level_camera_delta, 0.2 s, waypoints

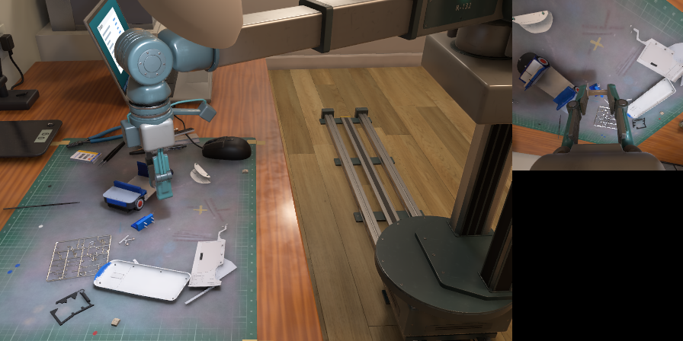R -166 474 692, 0 100 0, 45 0 -89, 32. Camera 552, 0 54 84, 100 0 0

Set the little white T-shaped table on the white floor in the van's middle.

R472497543500457500496
